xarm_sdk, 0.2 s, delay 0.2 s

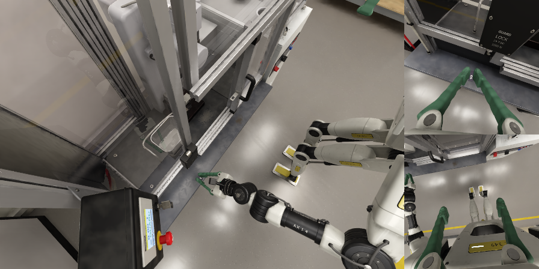R 356 59 1333, -3 0 -100, 0 -100 0, 124. L 499 659 762, 75 16 -64, 21 -98 0, 8. Camera 401 762 1661, 23 -29 -93, -80 -60 -1
right.set_servo_cartesian([355.7, 59.3, 1333.0, -180.0, 1.8, 0.0])
right.set_gripper_position(850)
left.set_servo_cartesian([499.4, 658.9, 761.8, 179.8, -50.1, 12.0])
left.set_gripper_position(57)

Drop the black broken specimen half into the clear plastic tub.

right.set_servo_cartesian([355.6, 59.1, 1333.0, -180.0, 1.7, 0.0])
left.set_servo_cartesian([515.3, 578.8, 821.7, 179.3, -58.6, 7.5])
left.set_gripper_position(0)
